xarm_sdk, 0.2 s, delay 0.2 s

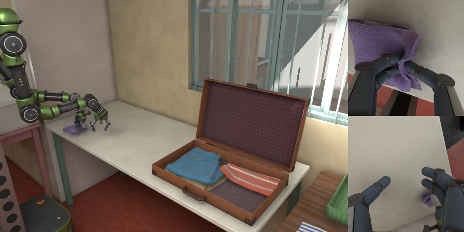R 479 -285 872, 0 30 -95, -87 47 15, 55, tips 0 -37 145, 12 36 147, -12 36 146. L 468 -55 804, 0 29 -96, 0 -96 -29, 1, tips 0 6 138, 12 -12 143, -12 -12 143. Base. Camera -509 -1820 1699, 69 61 -39, 66 -75 -2
right.set_servo_cartesian([478.9, -285.4, 871.8, 170.9, 15.3, -120.9])
right.set_gripper_position(373)
right.move_thumb(0.0, -36.9, 145.4)
right.move_index(11.5, 35.7, 146.5)
right.move_middle(-11.5, 35.6, 146.4)
left.set_servo_cartesian([468.3, -54.5, 804.1, -163.2, 0.0, 0.2])
left.set_gripper_position(8)
left.move_thumb(0.0, 5.9, 138.3)
left.move_index(11.5, -12.4, 142.9)
left.move_middle(-11.5, -12.4, 143.0)
base.move(0.0, 0.0, 0.0)

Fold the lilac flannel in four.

right.set_servo_cartesian([479.2, -285.4, 871.7, 170.9, 15.3, -120.9])
right.set_gripper_position(379)
right.move_thumb(0.0, -37.4, 145.5)
right.move_middle(-11.5, 36.0, 146.4)
left.set_servo_cartesian([468.5, -49.8, 802.7, -158.9, -0.1, 0.2])
left.set_gripper_position(99)
left.move_thumb(0.0, 17.5, 144.6)
left.move_index(11.5, -16.4, 146.1)
left.move_middle(-11.5, -16.4, 146.2)
